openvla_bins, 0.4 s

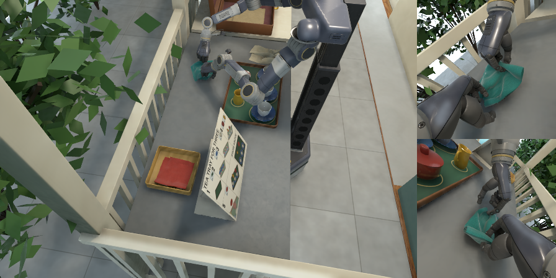R -15 -486 1845, 0 57 82, -21 80 -56, 0, tips 16 39 123, 17 54 124, 7 45 63, -10 43 56, -22 42 51. L 4 -391 1782, 4 45 89, 87 42 -26, 22, tips 15 -21 124, 15 -72 126, 6 -44 74, -10 -40 66, -21 -39 59. Base. Camera 1270, 0 -57 -82

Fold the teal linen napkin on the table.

128 128 128 128 128 128 0 128 128 128 128 128 128 128 128 128 128 128 128 128 128 128 128 133 135 128 128 128 59 128 128 128 128 128 128 128 128 128 128 128 128 128 128 128 128 128 128
